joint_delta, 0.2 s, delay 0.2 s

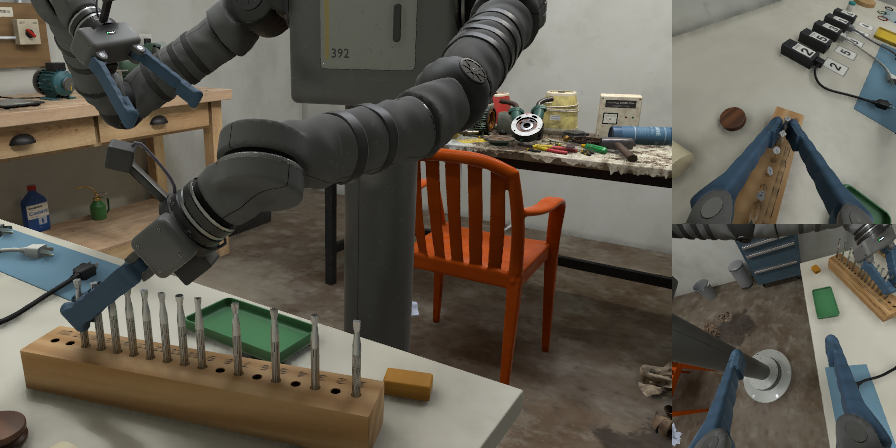R joints 17 52 6 125 -112 118 -71, 386 -239 252, 5 75 -66, 98 -16 -12, 124. L joints 66 -1 -51 30 108 -68 133, 745 -91 87, 21 -75 -63, -96 -27 0, 6. Camera 1197 368 367, -89 -35 -30, -36 93 0

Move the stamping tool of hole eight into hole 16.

R500500500499500500500500 L506490504476504495492518
